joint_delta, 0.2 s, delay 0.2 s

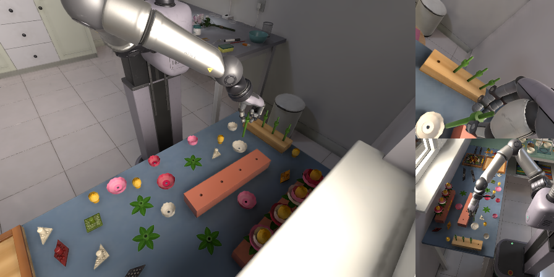R joints 130 32 45 113 -53 -24 -17, 447 20 152, 0 0 -100, 36 93 0, 10, tips 13 27 105, 20 50 105, 5 50 106, -8 34 53. Torso joints 704. Base. Camera 723 -423 549, -51 50 -70, 66 75 6

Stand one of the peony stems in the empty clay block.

R546627420469477459507490t500503499i500499500m500498499r500500501
